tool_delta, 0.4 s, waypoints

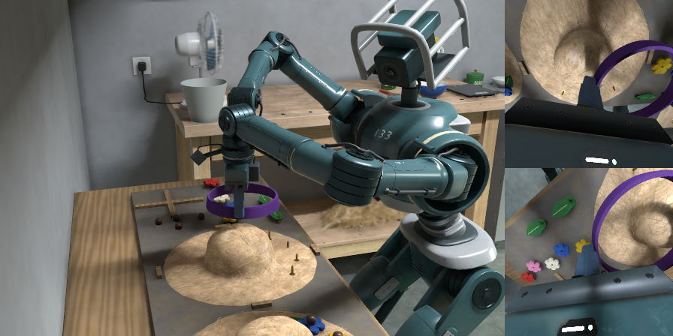R -26 507 1294, 0 100 0, -6 0 -100, 0. L -37 507 1117, 0 100 1, 6 -1 100, 0. Base. Camera 639, -1 34 94, 100 2 0

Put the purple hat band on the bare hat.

R500500500500500500501 L500500500500500500500 B497530512
